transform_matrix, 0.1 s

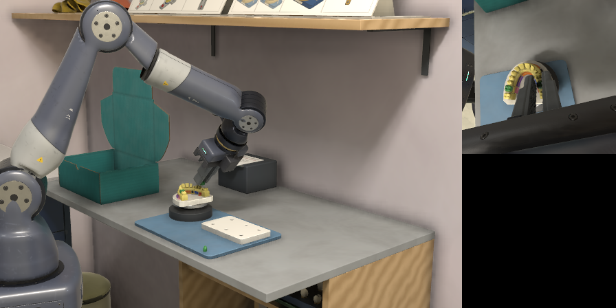R 466 90 95, -30 59 -75, 90 44 -1, 11. Camera 72 -1333 480, 30 93 -22, 95 -31 0
matrix: -0.326 0.897 -0.297 0.466 0.679 0.441 0.587 0.090 0.658 -0.010 -0.753 0.095; gripper: 0.011

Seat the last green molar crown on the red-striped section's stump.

matrix: -0.323 0.897 -0.301 0.465 0.687 0.441 0.578 0.090 0.652 -0.020 -0.758 0.094; gripper: 0.009
